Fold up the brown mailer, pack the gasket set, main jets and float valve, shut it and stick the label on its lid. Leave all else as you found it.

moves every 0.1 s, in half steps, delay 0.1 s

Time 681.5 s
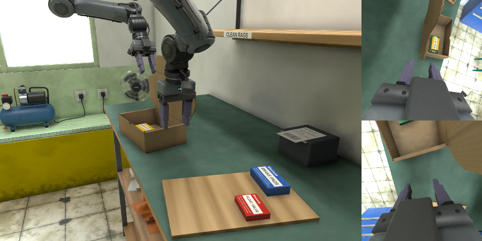C519 R496567439495599509589501545057e485475362 L467543534523582447415491448041e381475557

R552504409500512500505
R553506411499512498500
R553508411499514498507
R553506411500514500500
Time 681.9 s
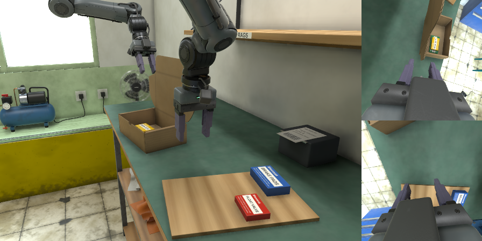C519 R509568417496599510594500535064e489461347 L466543534523582447415491448041e381475557

R553506411500514500500
R553506411500514500500
R553506411500512500503
R553506411500512500500
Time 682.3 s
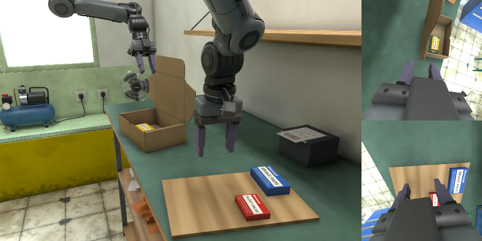C519 R520569400497599510596500526067e492454342 L466543534523582447415491448041e381475557

R553506411498514501500
R549506417498512501500
R542504428500510500500
R529502451499508498500
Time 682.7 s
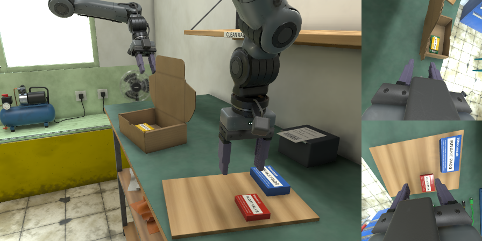C519 R532571379498599510599501516067e494447339 L467543534523582447415491448041e381475557

R514502474500504500503
R505502492500502500500
hold
hold
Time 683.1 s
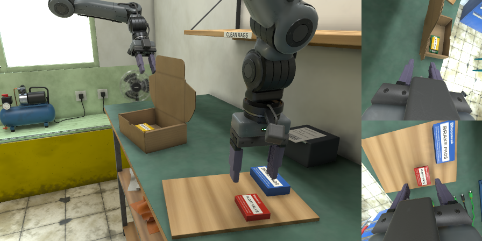C519 R535571376498599510599500514070e495447339 L467543534523582447415491448041e381475557

hold
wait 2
R500532500500500500497
R500562500
R499566503
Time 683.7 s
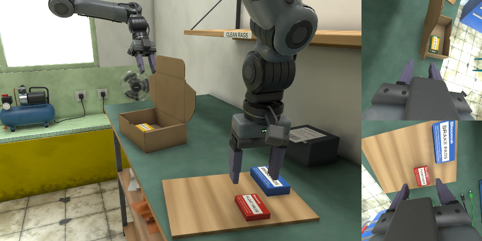C519 R534576376498599510599501514070e494452342 L467543534523581447415491448041e381475557

R500554500
R502544499500498500497
R500538500
R500524500
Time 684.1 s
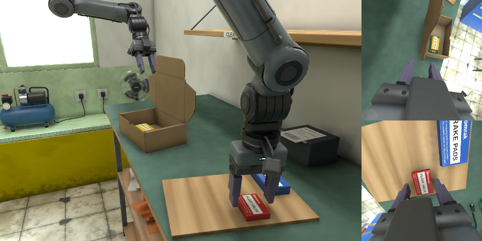C519 R534587376498599510599501515064e493461349 L466543534523582447415491448041e381475557

R500512500
hold
hold
R500500500499502498497
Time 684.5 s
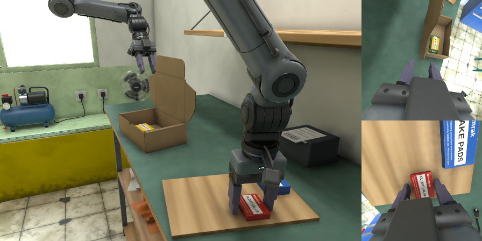C519 R534590376498599510599501515064e493462350 L467543534523582447415491448041e381475557

hold
R499500498500500500500
hold
R500500500500500500497
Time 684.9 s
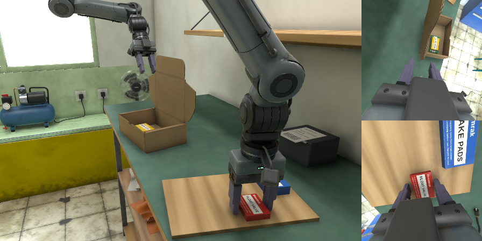C519 R534590376499599510599500515061e493462350 L466543534523582447415491448041e381475557

hold
R500500500500500500497
hold
R500500500500500500497
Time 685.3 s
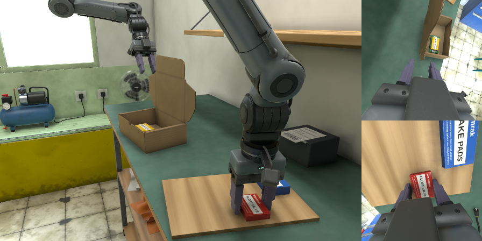C519 R534590376499599510599500515055e493462350 L467543534523582447415491448041e381475557

hold
R500500500500500500497
hold
R500500500500500500497
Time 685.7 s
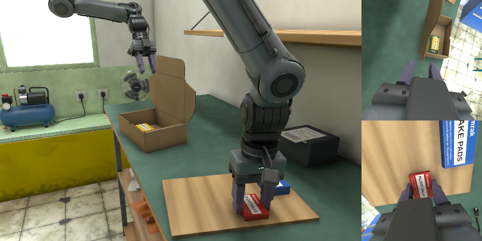C519 R534590376499599510599500515049e493462350 L467543534523582447415491448041e381475557

hold
R500492500500500500497
R499456503
R496422508500498500497
R485424529500494500500
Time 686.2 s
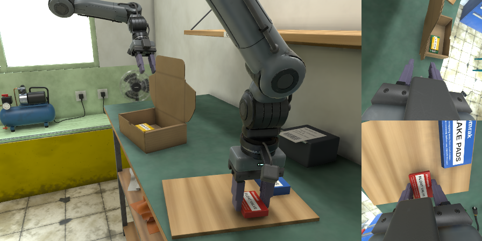C519 R534583377499599510599500515048e493455344 L466543534523582447415491448041e381475557

R465444557501492502500
R452470579501488502500
R449486584500486500500
R447494589500486500500
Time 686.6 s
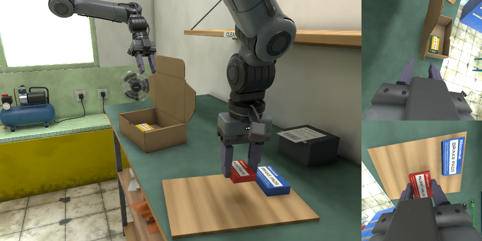C519 R526573389498599510598500522048e493452341 L467543534523582447415491448041e381475557

R447494589500486500500
R449494588501486502500
R448494587501488502500
R448494587500488500500
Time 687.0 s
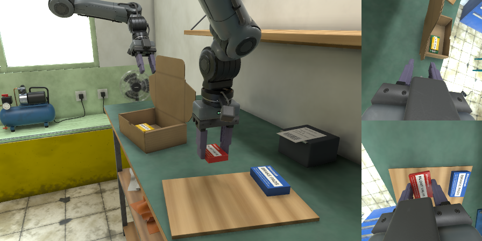C519 R515571408496599509595501532048e491460346 L466543534523582447415491448041e381475557

R446494587500486500500
R448494587500486500500
R450494586500486500500
R448494587500488500500
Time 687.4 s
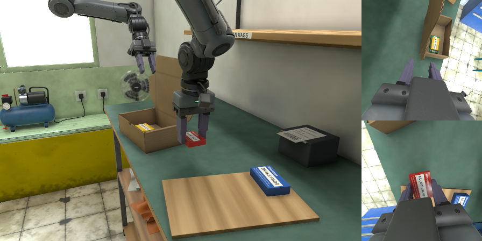C519 R504570425496600509592500540048e489467352 L467543534523582447415491448041e381475557

R449496588500490500500
R449498588501490502500
R449498588500492500500
R451500588500494500500
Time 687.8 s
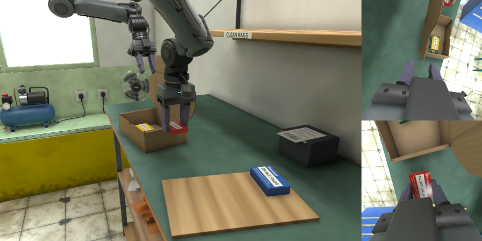C519 R492569444494599509588501548048e486477365 L466543534523582447415491448041e381475557

R451502588
R455502582500498500500
R460502572
R473502548502498499500
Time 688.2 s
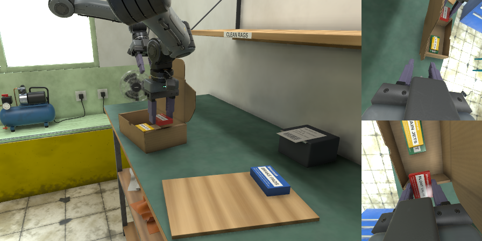C519 R480570465494599508586501551048e480486383 L466543534523582447415491448041e381475557

R487500524
R496500506
R499500503
hold
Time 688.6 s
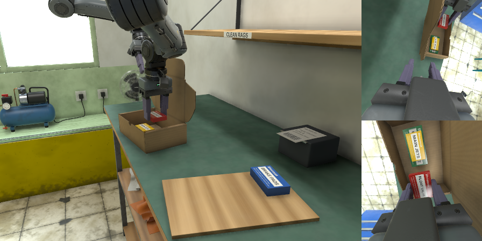C519 R477570470495599509586500552048e480486385 L467543534523582447415491448041e381475557

hold
R500536500
R500574500
R500586500
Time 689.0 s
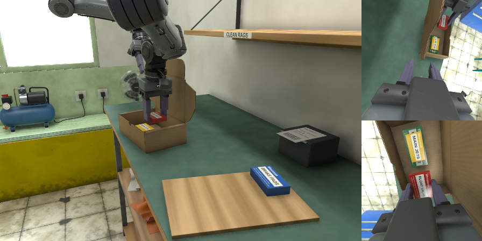C519 R477573470494599509586500552048e481486385 L467543534523582447415491448041e381475557

R500576500500500500500
R499556498
R501534497
R500516500
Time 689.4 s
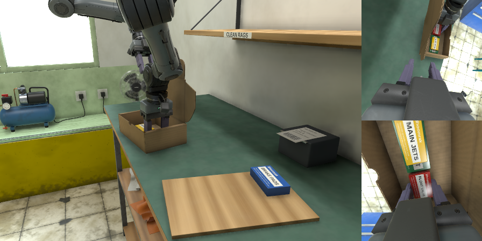C519 R477589470494599509586500552048e483487391 L466543534523582447415491448041e381475557

R500504500
hold
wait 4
R497500499
hold
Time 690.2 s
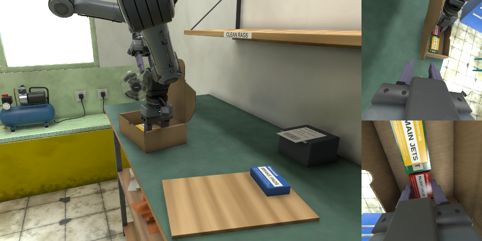C519 R477591470494599509586500552048e483487392 L467543534523582447415491448041e381475557

hold
hold
R500500500500500500514
hold
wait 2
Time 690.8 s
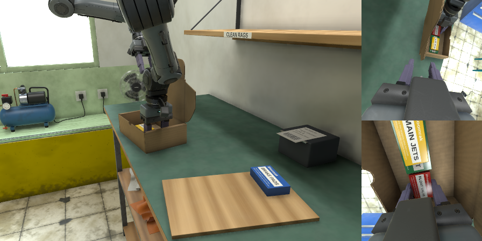C519 R477591470494599509586500552060e483487392 L467543534523582447415491448041e381475557

hold
hold
R500478500
R501436502
R502408499
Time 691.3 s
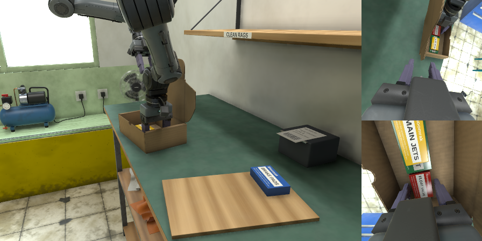C519 R477587470494599509586500552062e483487389 L466543534523582447415491448041e381475557

R504400494501500502500
R514408480506500506493
R528420460514500510500
R539428443517500513486
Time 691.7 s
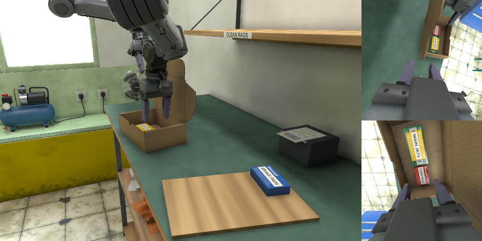C519 R479567467492599513586501552062e480484378 L466543534523582447415491448041e381475557

R540432441520500514500
R541434443521500516480
R543434442521500516500
R555440457522502515497
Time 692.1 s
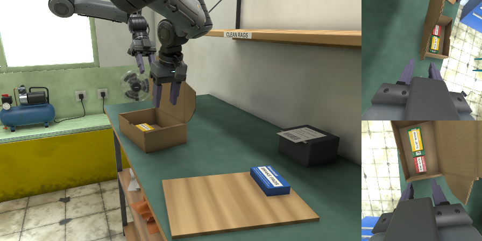C519 R488552455481594527586502552042e485475361 L466543534523582447415491448041e381475557

R572456481523502517500
R584472504522500515500e533488503
R585484518520500514500e538498523
R564494519515500512500e542494521
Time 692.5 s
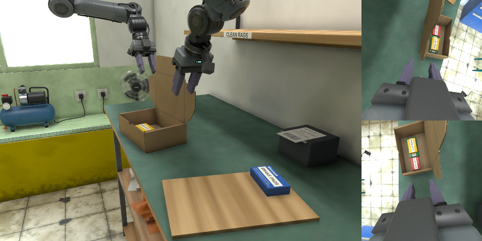C519 R504543452471586542586503552039e492470359 L467543534523582447415491448041e380475557

R541498513508500505500e534490511
R517500505e518492504
R504500501
hold
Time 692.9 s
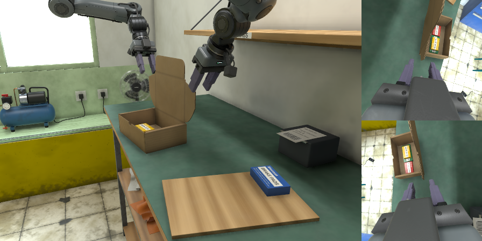C519 R512543454468582547585504552039e497469361 L467543534523582447415491448041e381475557

hold
R490530519502500499492 L503528480504500494491e487500498
R481556535502500499486 L507554459507500489485e479506488
R476558534 L506558457505500492500
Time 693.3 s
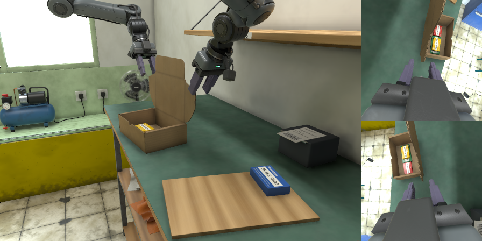C519 R510549458468582548585504552039e496472365 L467549530526582449415495448041e379475556

R484546525 L512546468
R491530516 L514530480
R495514508 L505516492
R498504505 L501506497
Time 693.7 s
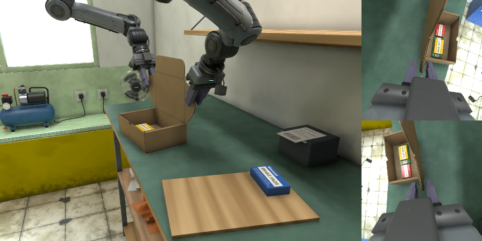C519 R507556462468582548586504552025e494475369 L470556525528582450415497448026e380478552

hold
R500500500 L500500500
R499500498500500500474 L500500500500500500474
hold
L500500500
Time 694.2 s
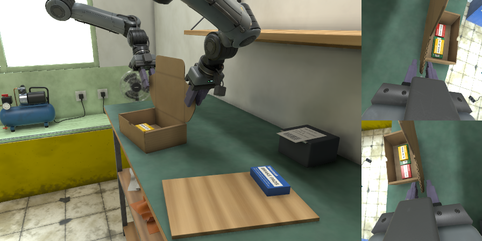C519 R507556462468582547586503552025e494476369 L470556525528582450415497448026e380478552

hold
hold
hold
R500500500500502500500 L499500498500498500500
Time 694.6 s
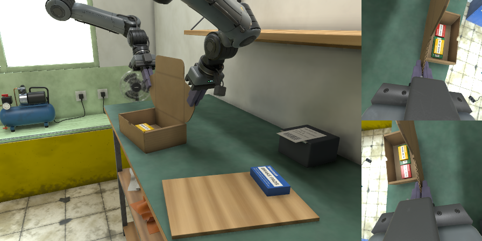C519 R507556462468582548586503552006e494476369 L470556525528582450415497448006e380478552

R495500498500516500500 L495500498500484500500
R490500495499530498500 L491500493500470500500
R483500493500536500500 L486500490500464500500
R486500497500538500500 L490500489502462499500
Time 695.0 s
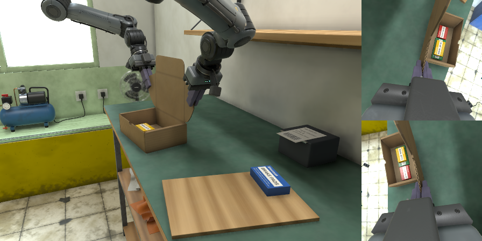C519 R506556461476582552592503538006e486475363 L468556524535582455423497436006e372478548

R487500498499538498500 L492500490502462499500
R485500499497538499500 L492500488500462500500
R485500501497538499500 L493500486501462502500
R486500503497538499500 L496500484503462501500
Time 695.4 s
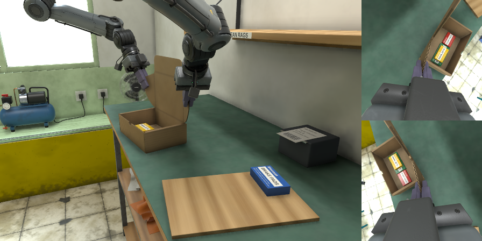C519 R503556460490582556599503514006e477475358 L466556522545582465442497419006e363478543

R486500503499538498500 L496500484502462499500
R484500504499538498500 L496500484502462499500
R483500506500538500500 L496500484500462500500
R485500505500538500500 L498500484500464500500
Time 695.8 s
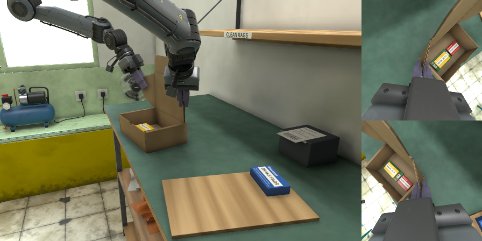C519 R500556460508583555598502482006e461476355 L465556519553583482471498404006e352479529

R486500507499536498500 L500500483502464499500
R486500509499536498500 L502500482502462499500
R486500509500538500500 L502500482500462500500
R487500511500538500500 L503500484500464500500
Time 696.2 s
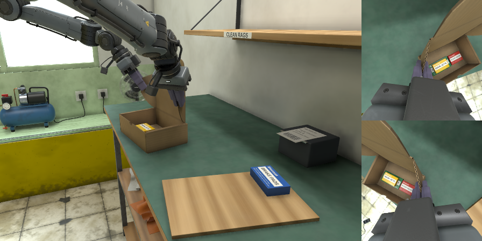C519 R497556461524583550589502454006e447477359 L464556516556583499500499400006e349480516

R487500511499536498500 L503500484502464499500
R487500511499536498500 L503500484502464499500
R484502510501536497500 L502502482501462497500
R485502512501536496500 L502502482503462497500
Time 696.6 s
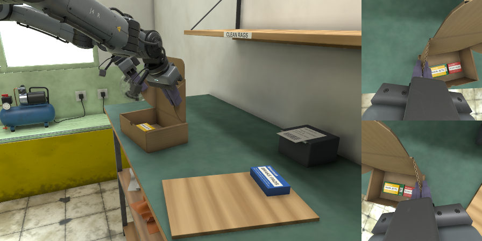C519 R495556463536583542575501434006e438478364 L465556514554583513524499403006e349481507

R487502511502536493500 L502502482504464494500
R487502511504536492500 L502504482504466492500
R484506508509534488500 L500506481506468487500
R482510504513530483500 L496510482510470481500
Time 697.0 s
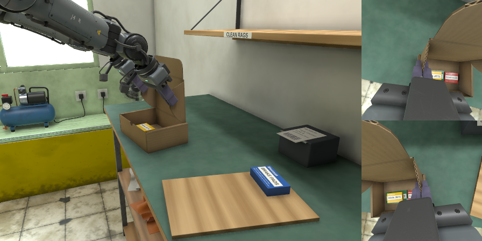C519 R492556465552580531551500414006e424479378 L465556510552579531553499415006e355482490

R480514499515522478500 L491514482513478476500
R480514497518512472500 L488516483515488471500
R481516494518504468500 L485518486516496469500
R482520492518498468500 L483520489519502470500
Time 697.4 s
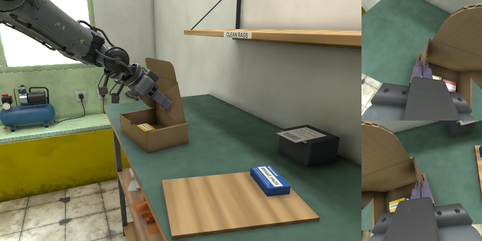C519 R488559464569565532539504408006e420477380 L463559506561564547564496423006e355480485

R484522491516494467500 L482524492521504469500
R486522490516494467500 L485524493521506471500
R488522490516492467500 L485524495523508470500
R492522490513492466500 L488526496524508472500
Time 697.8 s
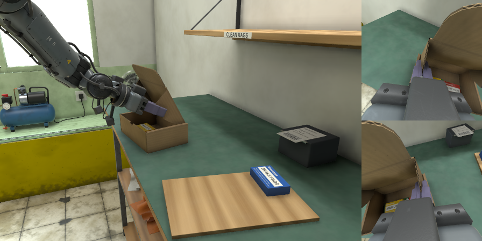C519 R484564462581541542543506410006e422480383 L459564505575541553560495420006e358482485

R495524491511490466500 L489526498525508474500
R495522493509492467500 L491524499523508477500
R496512495505496479500 L496516499514506486500
hold
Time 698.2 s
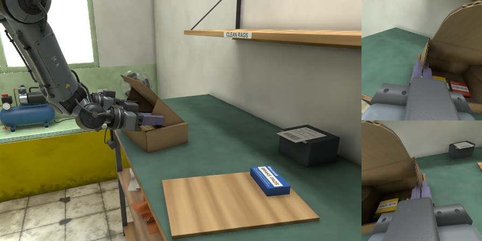C519 R483569460585517550550501414006e425484396 L456569504584516552553499415006e371485482

R497500499 L499502498500500500500
hold
hold
R500500500500498500514
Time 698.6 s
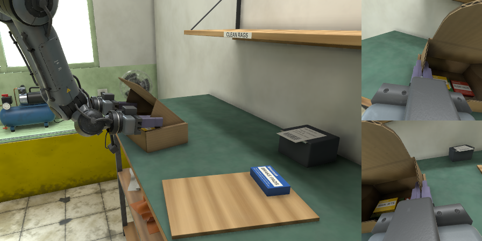C519 R483569460585516550550501414006e425484397 L456570504584516552553499415006e371485482

R500500500
hold
hold
hold
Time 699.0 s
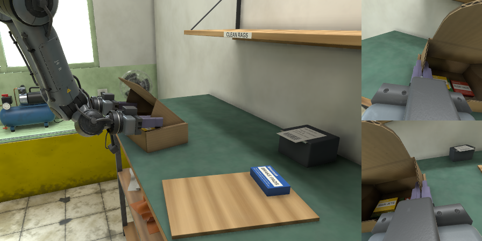C519 R483569460585516550551501414006e426484396 L456570504584516552553499415006e371485482

hold
L500500500
hold
R494498496
R462492477501502502500
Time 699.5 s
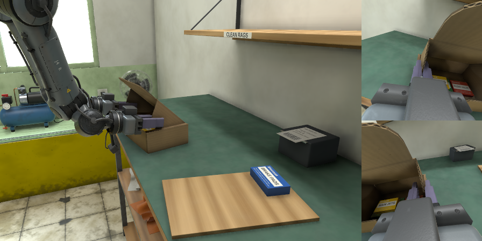C519 R483569460585516551551501414020e425484396 L456570504584516552553499415006e371485482

R431482457502504506509
R443462448512512517500
R477444449522522530517
R498434454526526537500
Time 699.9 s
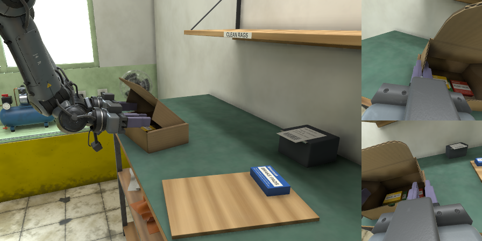C519 R473565452586520547547508412020e417478388 L456570504584516552553499415006e371485482

R502434459529526539523
R504434471531526538500
R506440481527526535500e473450454
R503462490516516520500e505482466
